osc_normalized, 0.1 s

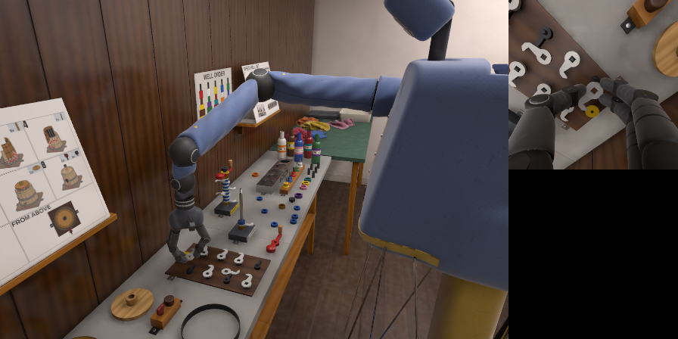R 671 299 79, -1 3 -100, 62 79 1, 22, tips 0 -23 176, 15 21 178, -15 22 178. Base. Camera 10 971 736, 48 -80 -36, -86 -51 -1

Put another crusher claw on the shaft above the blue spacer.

[-0.002, -0.083, 0.145, 0.000, 0.000, 0.000, 0.91, 0.000, 0.000, 0.000, 0.000, 0.000, 0.000, 0.000, -0.008, -0.002, 0.000, 0.000, 0.000]
